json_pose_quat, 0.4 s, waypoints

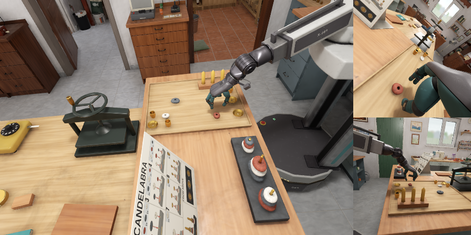R 600 290 870, 0 0 -100, 97 25 0, 47, tips 15 16 122, 24 79 123, 6 79 123, -9 32 78, -18 32 70. Base. Camera 634 1006 1532, 17 -67 -72, -98 -15 -9
{"arm": {"position": [0.600, 0.290, 0.870], "rotation": [0.003, -0.613, -0.790, -0.001], "gripper": 0.047, "thumb": [0.015, 0.016, 0.122], "index": [0.024, 0.079, 0.123], "middle": [0.006, 0.079, 0.123], "ring": [-0.009, 0.032, 0.078], "little": [-0.018, 0.032, 0.070]}, "base": [0.000, 0.000, 0.000]}

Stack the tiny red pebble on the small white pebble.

{"arm": {"position": [0.609, 0.274, 0.864], "rotation": [0.000, -0.614, -0.789, 0.000], "thumb": [0.015, 0.017, 0.122], "index": [0.024, 0.080, 0.123]}}
